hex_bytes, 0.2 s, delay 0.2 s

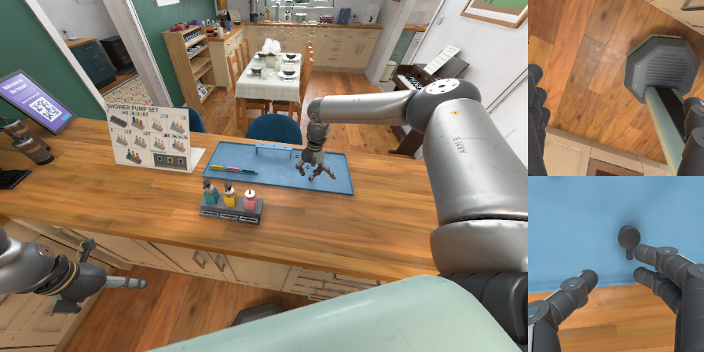R 205 584 536, 6 100 -1, 99 -6 -15, 33, tips 0 -27 145, 23 25 146, 0 24 146, -23 102 129. L -405 550 81, 0 100 0, 98 0 22, 126, tips 0 76 145, 23 -74 147, 0 -74 147, -23 -74 147. Base. Camera 1589, 0 75 67, 100 0 0

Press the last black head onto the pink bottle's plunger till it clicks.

81C827819800800800BB8800800800800800800800800800800800800800800800800800800000800800800800800800800800800800800800800800800
